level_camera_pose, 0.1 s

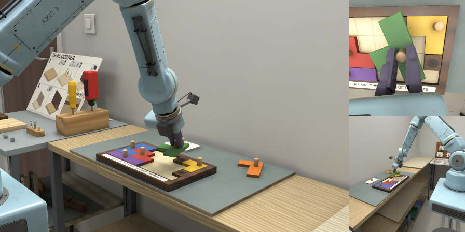R 14 319 1019, 27 88 39, 82 0 -57, 13. Base. Camera 413, 0 23 97, 100 -1 0
R504580505527588539582500443013 B500500500

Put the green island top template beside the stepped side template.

R500580510514588546595501470010
